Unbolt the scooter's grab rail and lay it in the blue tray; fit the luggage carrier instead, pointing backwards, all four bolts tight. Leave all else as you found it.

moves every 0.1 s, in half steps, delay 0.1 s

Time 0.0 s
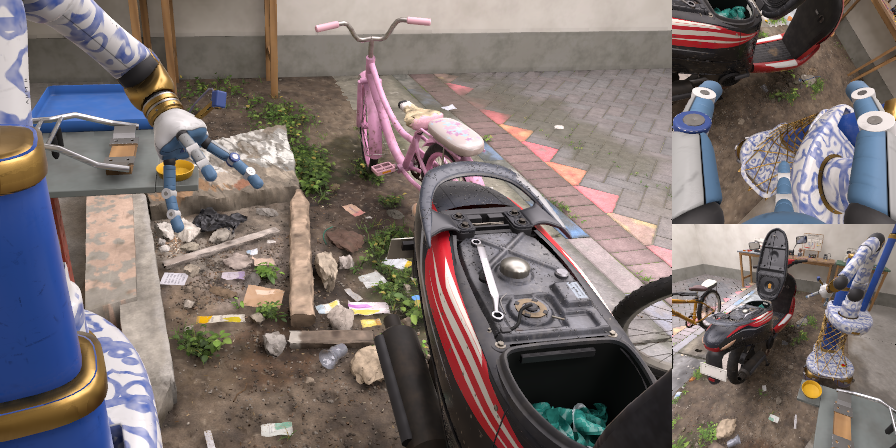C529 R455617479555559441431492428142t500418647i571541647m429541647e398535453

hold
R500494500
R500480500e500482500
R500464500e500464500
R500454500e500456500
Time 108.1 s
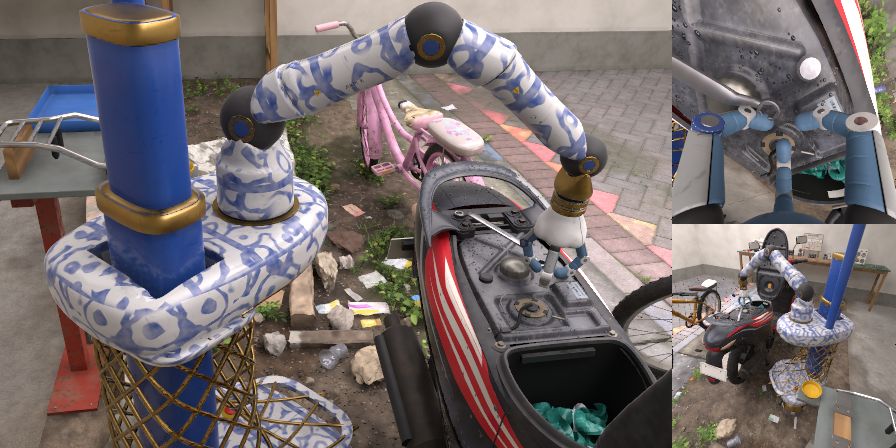C529 R603669506496600506562507422028t500479633i519511632m481511632e539562505

R540500531500494500500
R537502531500492500500
R532500528499492498500
R527500525499494498500t500502499
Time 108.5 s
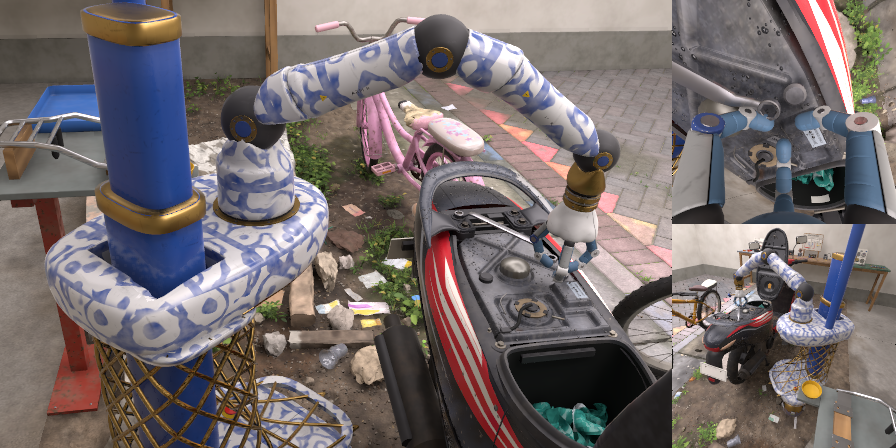C529 R609669511495600506568507427028t500479632i519511632m481511632e542567508

R521500519500496500500
R519500516500496500500t500501500
R515500514500496500500
R510500512t500501500
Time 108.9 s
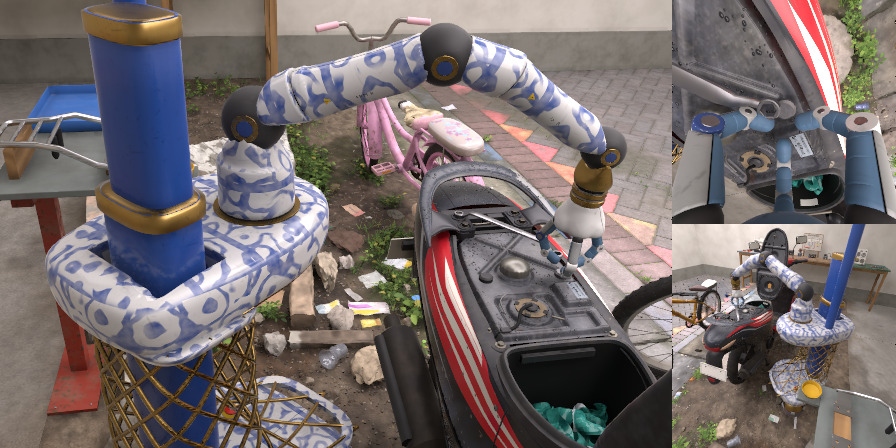C529 R613669514495600505571507430028t500479632i519511632m481511632e544570510

R507500508498498501500
Rt500500499
Rt500499500
R499500498t500498500
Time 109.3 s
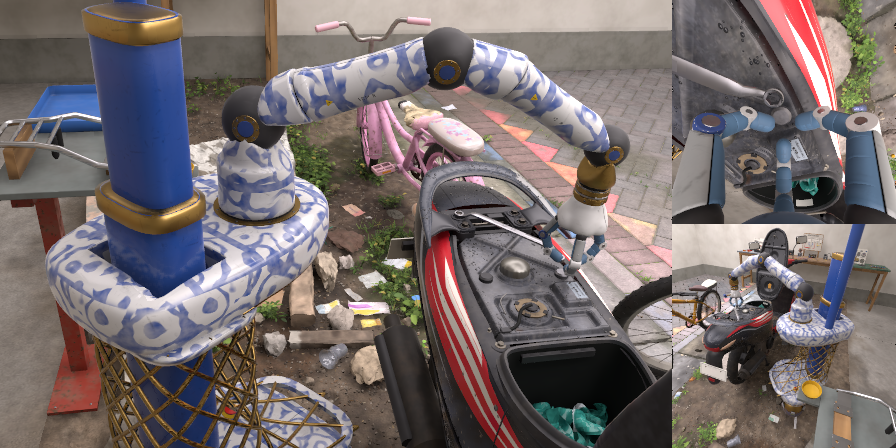C529 R614669515495600505572507431027t500480632i519511632m481511632e544571511

Rt500498501
hold
R499500498500502500500
R495500494500504500500
R489498491500506500500
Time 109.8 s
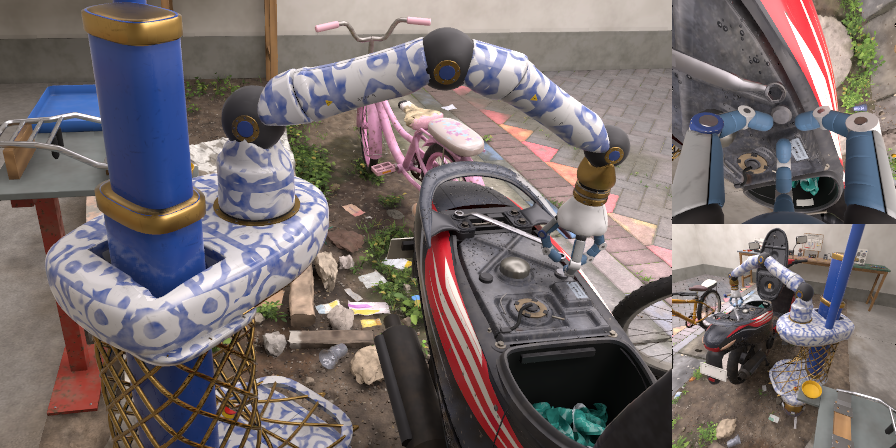C529 R613669514495600505571507430029t500478632i519511632m481511632e544571510

R488498489500506500500e493488485
R491494492500506500500
R496488495
R499480498
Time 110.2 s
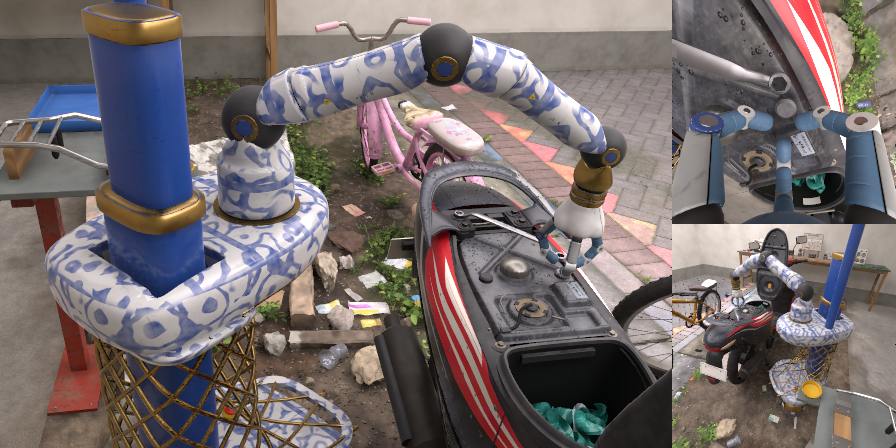C529 R611668513495600505569507428029t500478632i519511632m481511632e542568508

R500474500
R497474503t500499500i501501500m499501500
R491480511
R483484523
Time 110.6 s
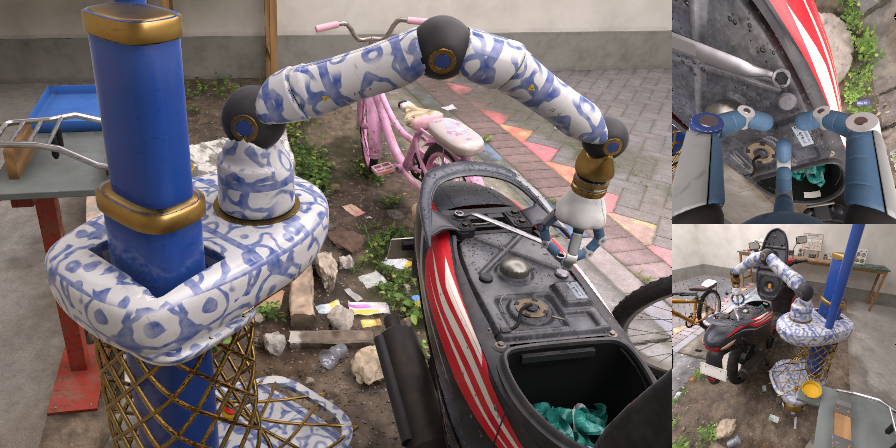C529 R611663513495600505568507427030t500478632i520511632m480511632e541565509

R473478536
R463474548
R455472558503498503500
R452476563507494508500
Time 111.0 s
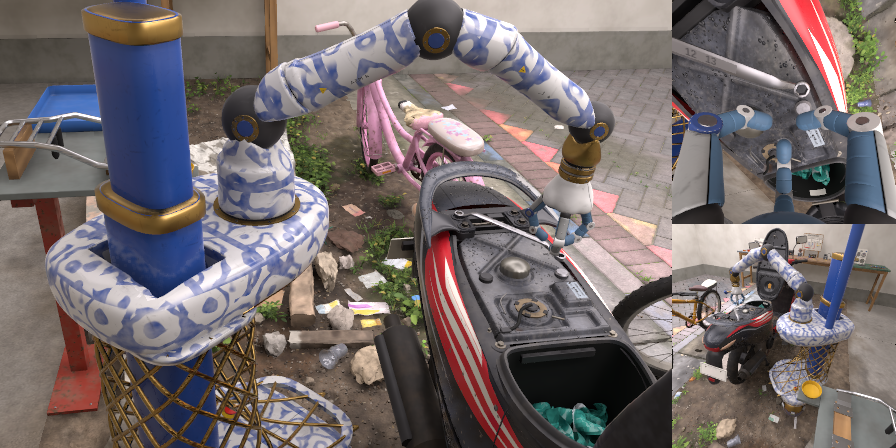C529 R604659522495600505569507428031t500477632i520512632m480512632e536555513

R451484566509492511500
R450490567513490515500
R450496567516486518500
R454500566517486520500e506512495
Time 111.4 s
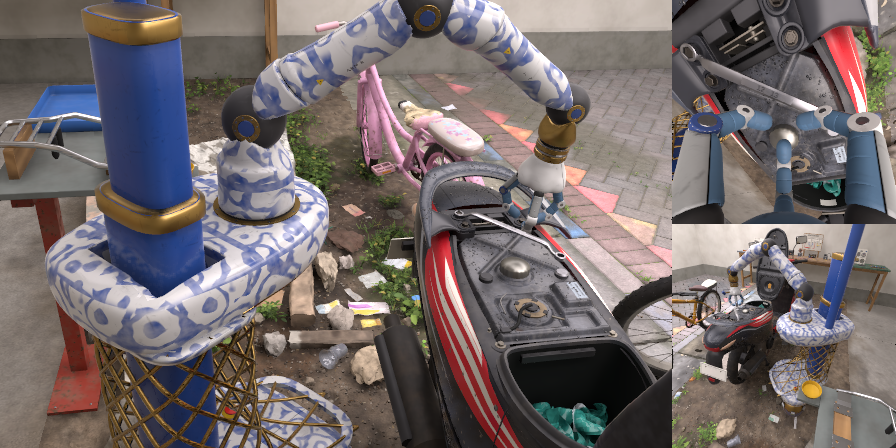C529 R593655537486598512572518433031t500477632i520512632m480512632e534552516

R459502557516488518500
R469502543513490515500
R479500531509494511500
R489500518505496506500
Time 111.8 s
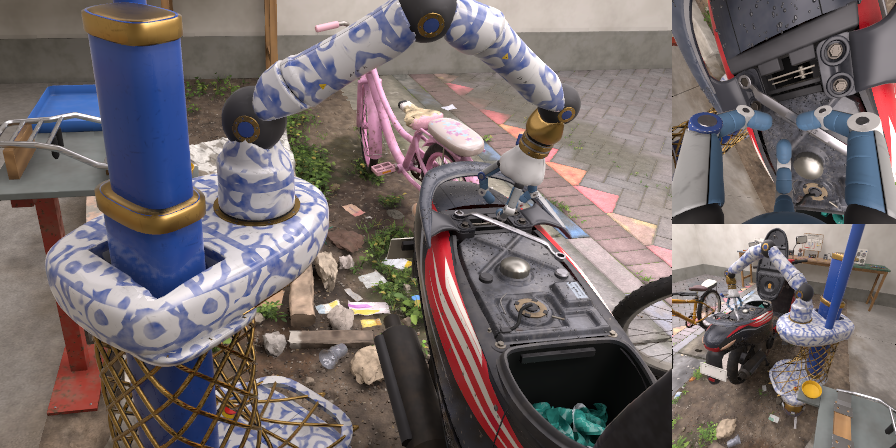C529 R585656548474594520575533442031t500477632i520512632m480512632e536554515

hold
R498500501
hold
hold
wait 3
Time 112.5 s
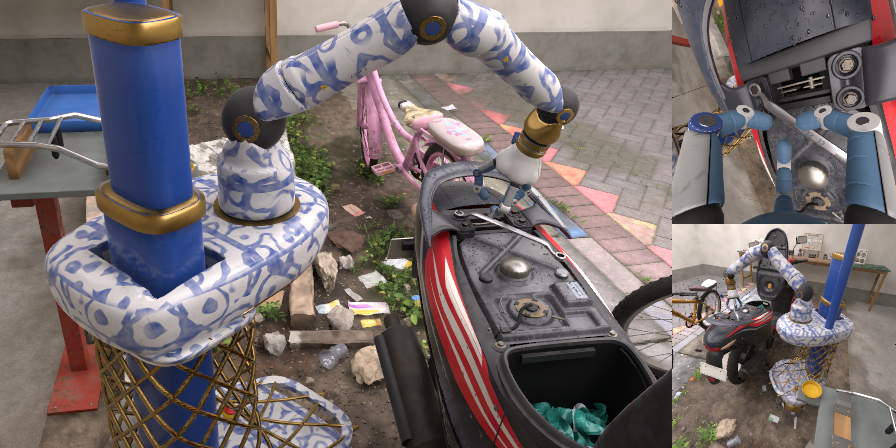C529 R584656550472594521575535444031t500477632i520512632m480512632e536555515

R499506498500502500500
R497514497
R496522495
R496526495500502500500
R499524496
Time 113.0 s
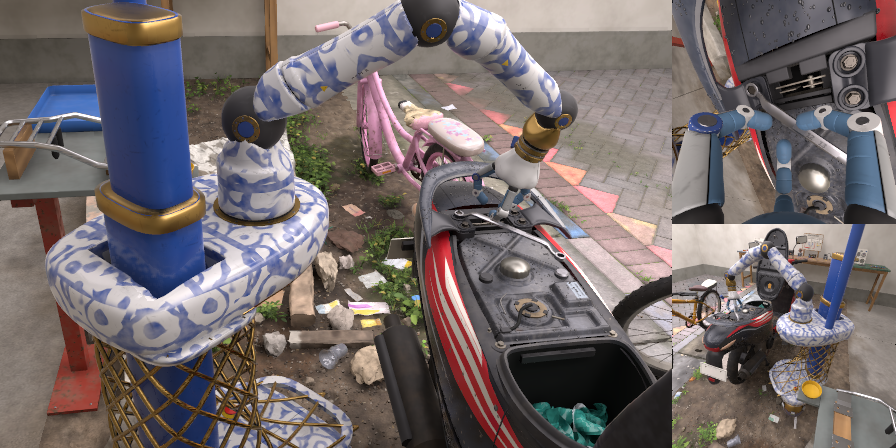C529 R583659549472594521574535443031t500477632i520512632m480512632e537556515

R500522497
R500518500
R500510500
R500504500
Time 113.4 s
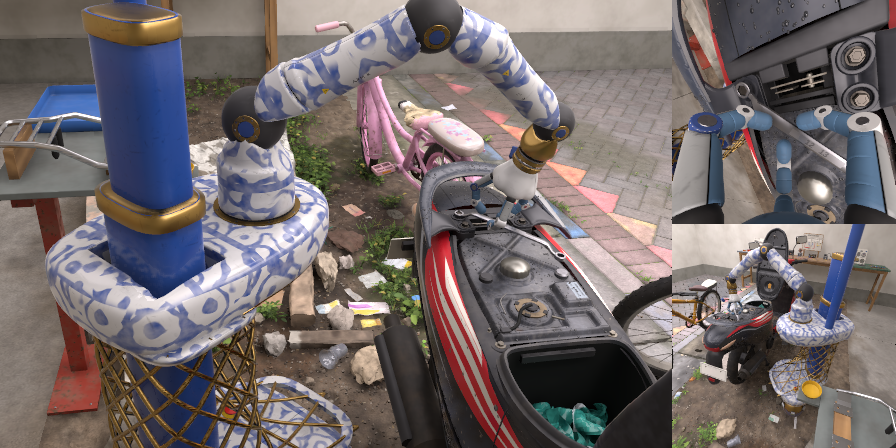C529 R583664549472594522574535442031t500477632i520512632m480512632e538558515

hold
Rt500503500i498499500m502499500
Rt500505500i493496500m507496500
Rt500505500i491495500m509495500
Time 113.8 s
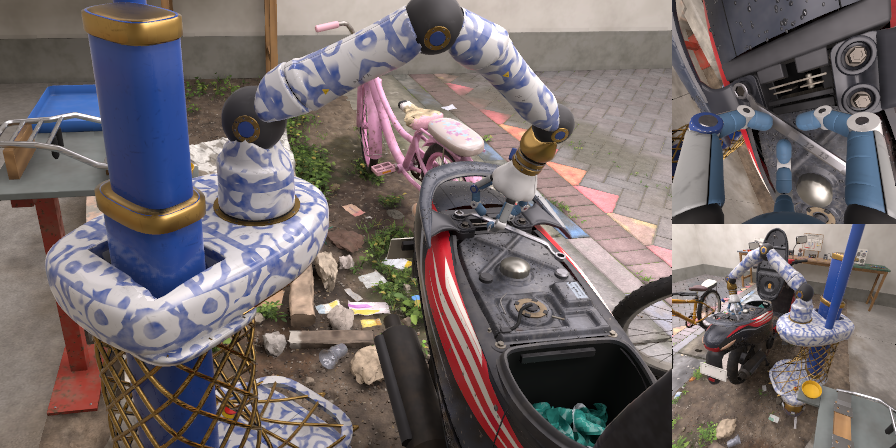C529 R583664549472594522574535442026t500480632i518511633m482511632e538558515

Rt500504500i496498500m504498500
Rt500503500i496498500m504498500
Rt500503500i500500499m499500500
Rt500504500i500500499m500501500
Rt500500499i497498498m503499498
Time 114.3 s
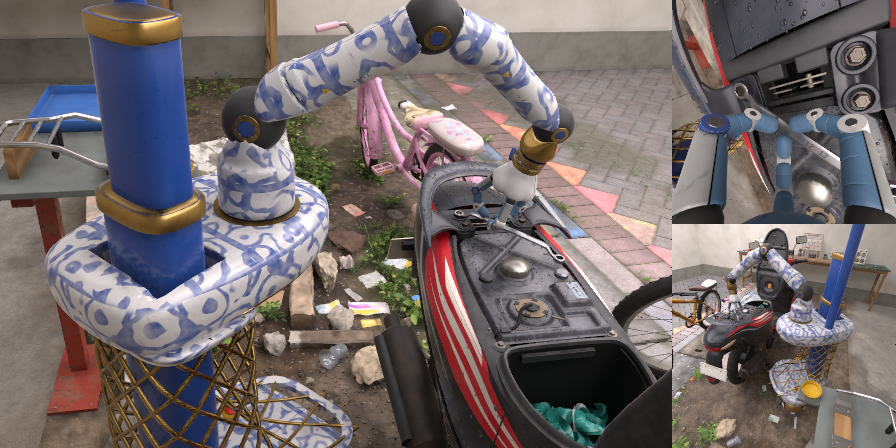C529 R583664549472594522574535442015t500485633i514508632m486508633e538558515

Rt500500498i495497497m505497497
hold
Rt500502499i494497497m506497497
hold
Ri494497497m506497497
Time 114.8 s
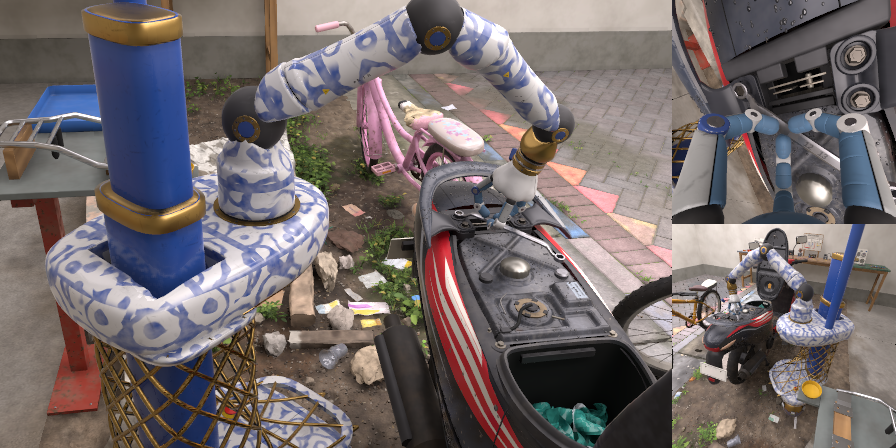C529 R583664548472594522574535442012t500487631i513506632m487507632e538558515

Rt500502499i493497496m507497496
Ri492497495m508497495
Rt500502499i492497495m508496495
R500494500497500497500i491496494m509496494
R503488497498500494500t500502499i490496494m510496494
R503486497496500493500
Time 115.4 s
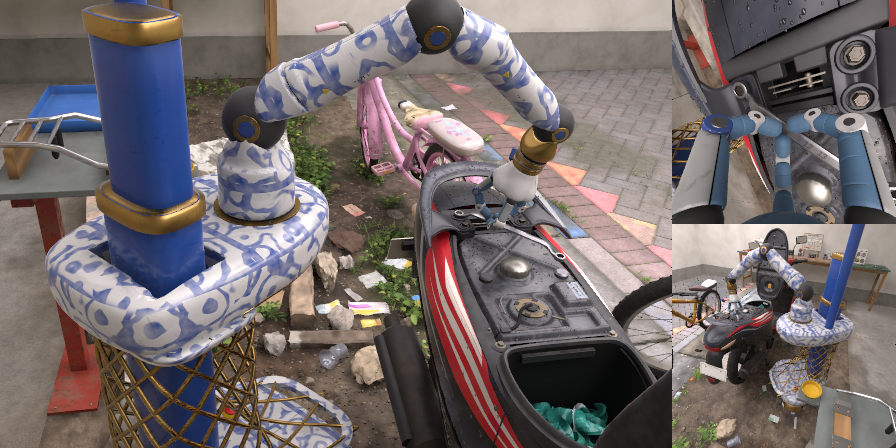C529 R583664548473594521574534442010t500489629i513505632m487505632e537557515

R502490499495500494500i491498495m509497495
R498494501t500497502i495500497m505500497
R497494503499500498500i495500498
R500494500499500498500
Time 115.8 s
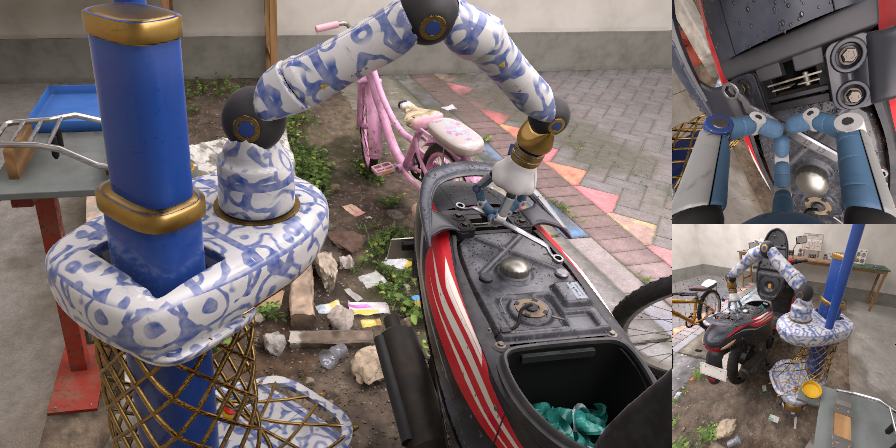C529 R583662548477595518575530441009t500490629i512504632m487504632e536554516

R502494499
R500492500
R497490500499500498500
R497488500496500495500
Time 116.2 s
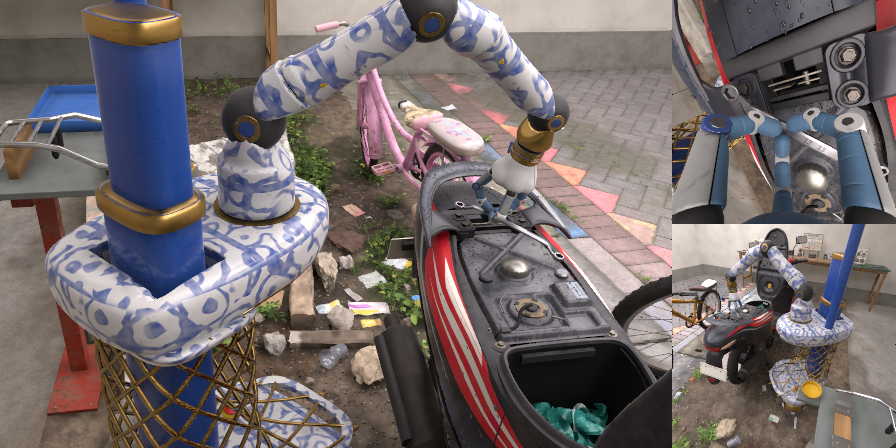C529 R583660548477596518575529441010t500488629i513504633m487505632e535553517

R498484501493500492500
R497484503493500492500
R497484503493500492500
R498484501496500493500
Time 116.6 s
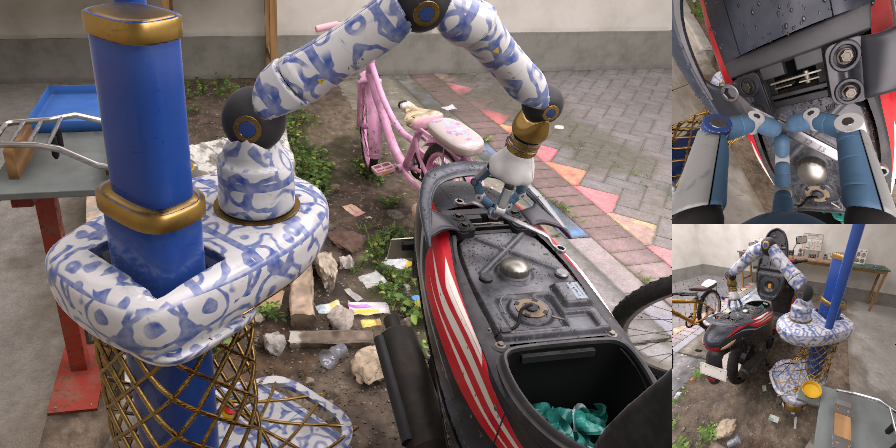C529 R583657548482597514577523440010t500488629i513504633m487505632e532549519

R498484501496500495500
R500490500497500497500
hold
hold
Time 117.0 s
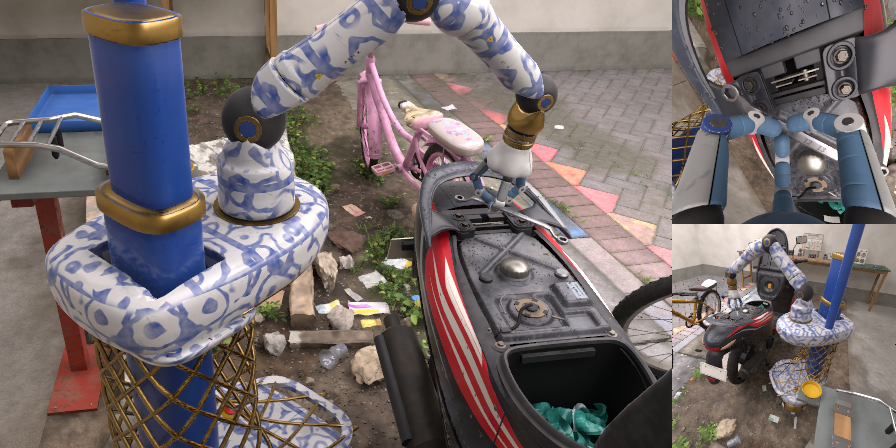C529 R583655548485598512577519439010t500488629i513504633m487505632e530547520

R497498497500502500500
R495498494500508500500
R491498489500514500500
R488498486500520500500
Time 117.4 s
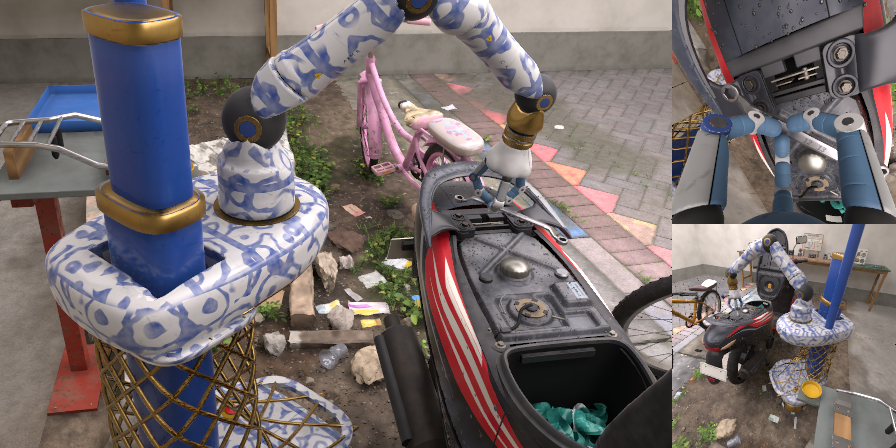C529 R582655548486598512575519437010t500488629i513504633m487505632e529546519

R486496481500526500500
R483494475500530500500
R479496473500532500500
R479498473498534501500
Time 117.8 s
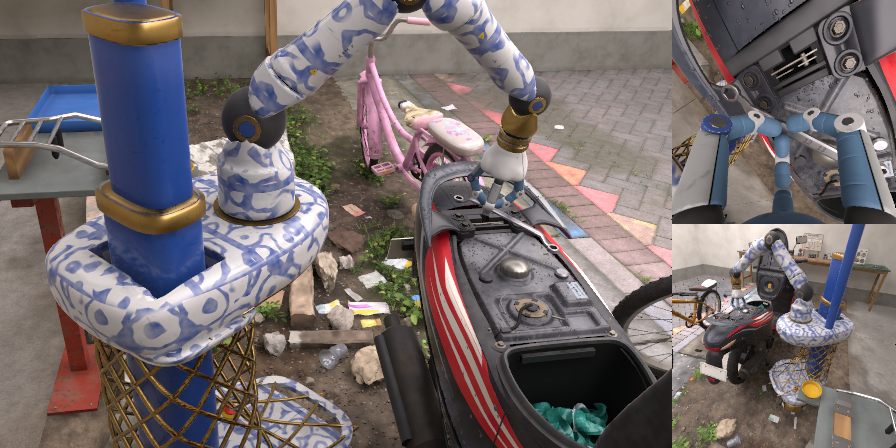C529 R579654543489598515561519423010t500488629i513504633m487505632e525542517

R479498473498536501500e480482486
R479500473500536500500
R479502473500534500500
R481504475500532500500
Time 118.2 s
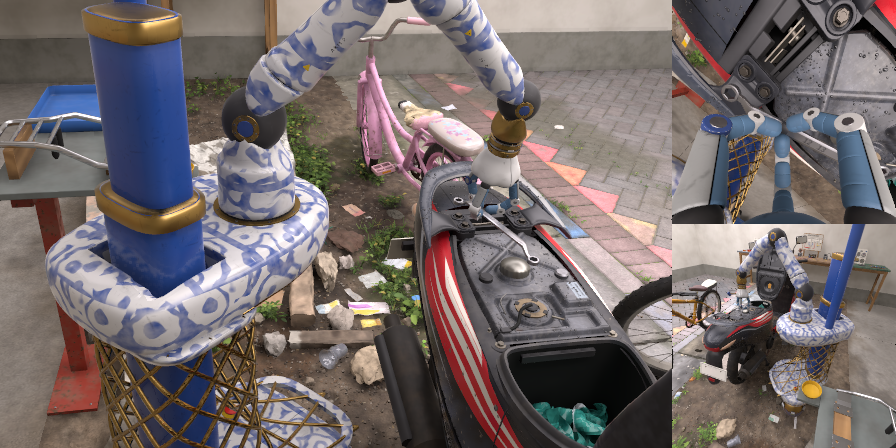C529 R575655537493598518538519410010t500488629i513505633m487505632e520538515

R484502479500528500500
R487502482498522501500
R491502487498514501500
R495500494500510500500
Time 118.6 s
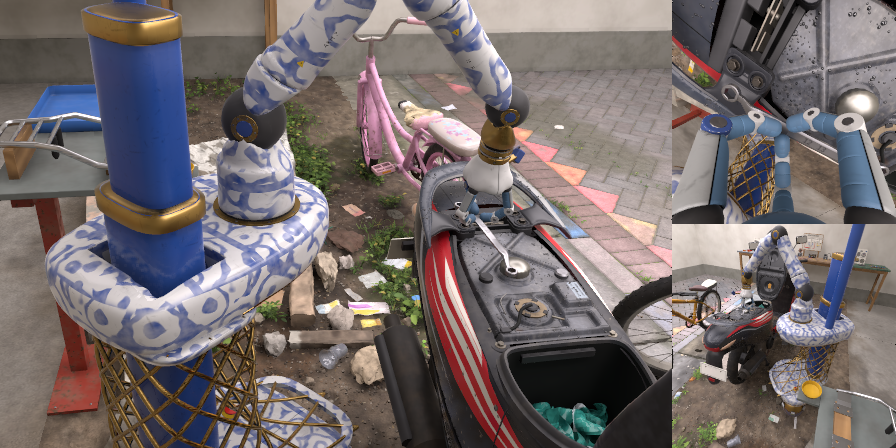C529 R571655533496598519520519404010t500488629i513505633m487505632e518536514

R497500497
R499500498
hold
hold
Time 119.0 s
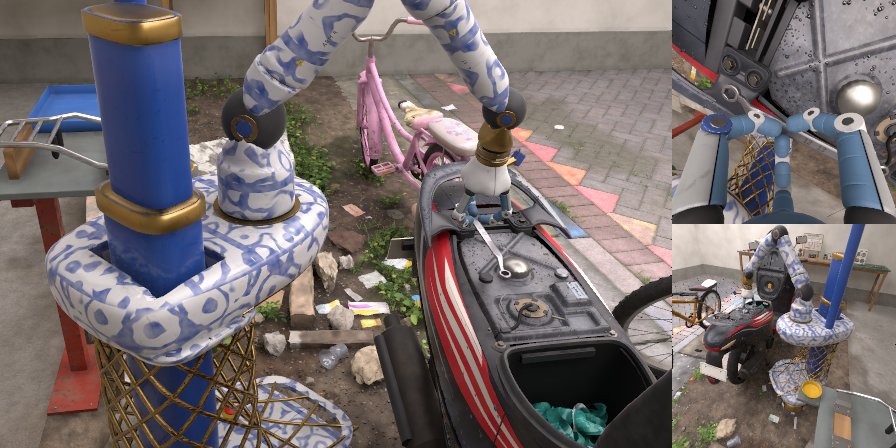C529 R571656532497598519517519403010t500488629i513505633m487505632e518536514

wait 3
R503504497
R506510495
R510514494500502500500
R512518492
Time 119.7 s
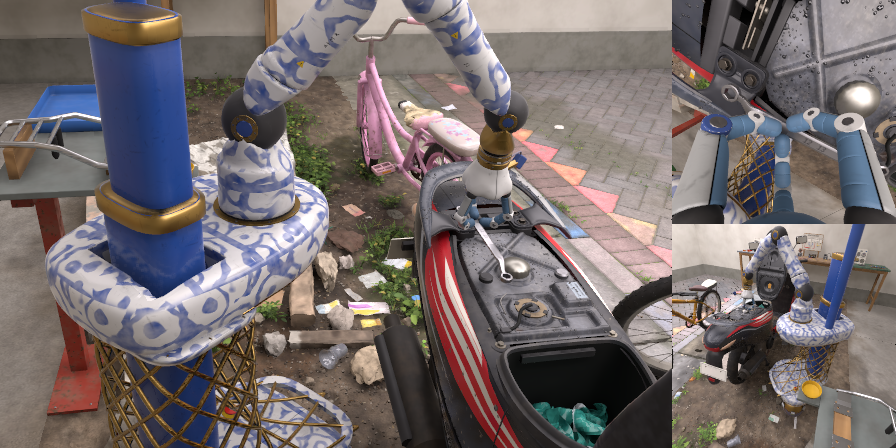C529 R572658531496598519516520403010t500488629i513505633m487505632e519537513

R510516494
R509512495502500499500
R504510499504500499500
R502510499
